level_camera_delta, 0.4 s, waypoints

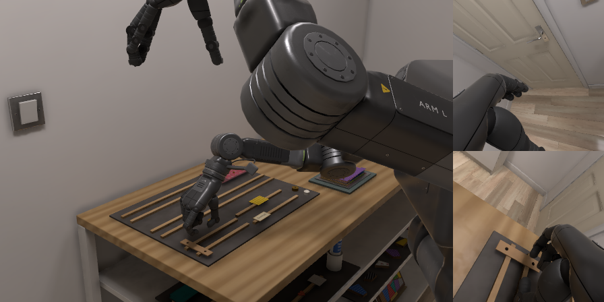R -57 601 1034, 1 100 0, -70 1 -72, 19, tips 17 23 106, 17 71 108, 6 44 74, -10 40 66, -21 39 60. L -73 116 715, 0 100 0, 100 0 -9, 96, tips 15 12 123, 21 -106 124, 4 -106 125, -13 -107 122, -28 -104 102. Base. Camera 646, 0 35 94, 100 0 0

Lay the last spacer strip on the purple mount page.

R482511482500492501499t501500500i499500500m500500500r499500500l501500500 L501500500500500500500 B500500500
